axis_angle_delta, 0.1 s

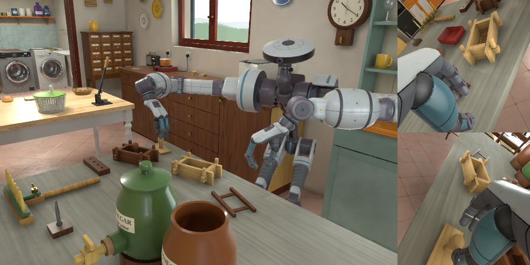R 542 -489 95, 0 0 -100, 47 88 1, 45, tips 21 25 153, 29 91 154, 5 91 155. L 663 78 115, 0 0 -100, -53 85 0, 34, tips 21 -31 153, 30 -85 154, 6 -85 154. Base. Camera 1753 420 619, -82 -47 -33, -50 87 1

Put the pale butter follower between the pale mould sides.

right position: 0.1 0.0 -1.6; rotation: -0.49 0.37 0.79 0.7; gripper: 4.2; thumb: 0.0 0.3 0.0; index: 0.0 -0.1 0.0; middle: 0.0 -0.2 0.0
left position: 0.0 0.0 0.0; gripper: 3.4; thumb: 0.0 0.0 0.0; index: 0.0 0.1 0.0; middle: 0.0 0.1 0.0
base: 0.0 0.0 0.0
